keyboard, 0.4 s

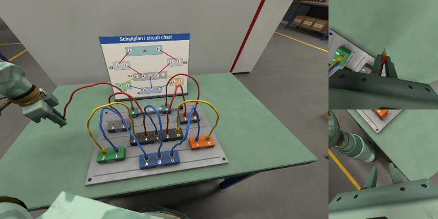R 438 315 100, -40 90 16, 36 -1 93, 34. L -397 367 277, 9 99 6, -57 0 82, 13. Base. Head 12 47. Camera 496, 0 74 68, 100 0 0

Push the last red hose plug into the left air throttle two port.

L> d54 r7 w29 i9 e5 l13 x13
